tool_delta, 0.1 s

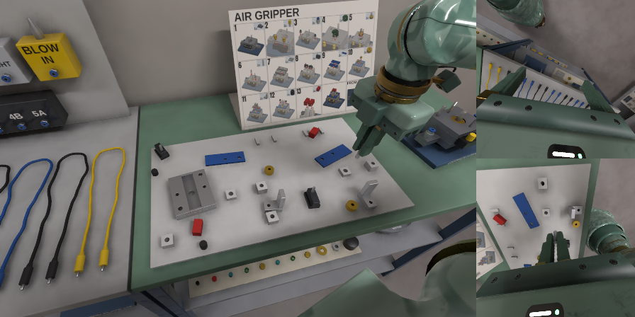R 241 326 316, -1 100 0, 41 1 -91, 7. L -447 195 -116, 0 100 0, -88 0 -48, 110. Base. Head -29 49. Camera 1318, 0 75 66, 100 0 0

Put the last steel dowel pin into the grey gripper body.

R555504494501500501493 L500500500500500500500 B500500500
